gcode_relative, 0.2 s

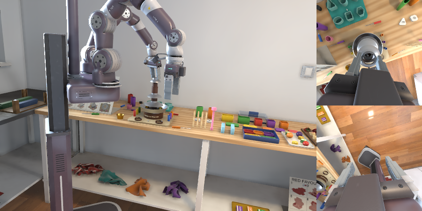R 277 -409 1136, 0 0 -100, -71 -70 0, 94. L 513 264 1104, 23 9 -97, 34 -94 -1, 45. Base. Camera -193 -1256 1337, 42 87 -25, 90 -42 6

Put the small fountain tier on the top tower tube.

T2 G91 G1 X-0.2 Y0.3 Z-4.2 A0.0 B0.0 C0.0 S37.1
